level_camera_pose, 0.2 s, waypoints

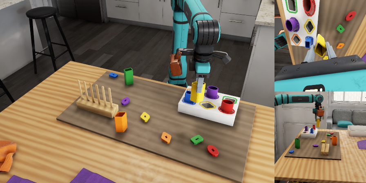R 220 591 836, -1 100 0, -10 0 -100, 35. Camera 1652, -2 59 81, 100 4 0
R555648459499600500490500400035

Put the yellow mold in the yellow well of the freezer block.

R564649464500600500468500405025
